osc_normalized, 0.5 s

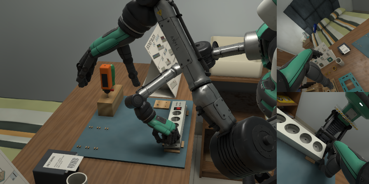R 407 -65 30, -9 0 -100, -100 1 9, 0, tips 18 34 107, 19 55 108, 6 44 66, -10 41 59, -22 41 54. L 496 299 462, 0 -1 -100, -100 0 0, 96, tips 15 12 123, 21 -106 124, 4 -106 125, -13 -107 122, -28 -104 102. Base. Camera 287 948 775, 20 -87 -45, -98 -20 -3

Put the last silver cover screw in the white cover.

[0.001, 0.000, 0.029, 0.000, 0.000, 0.000, 0.83, 0.000, -0.024, -0.002, -0.008, 0.052, -0.006, 0.000, -0.002, 0.043, 0.001, -0.010, 0.024, 0.003, -0.011, 0.029, 0.000, 0.000, 0.000, 0.000, 0.000, 0.000, -1.00, 0.000, 0.000, 0.000, 0.000, 0.000, 0.000, 0.000, 0.000, 0.000, 0.000, 0.000, 0.000, 0.000, 0.000, 0.000, 0.000, 0.000, 0.000]
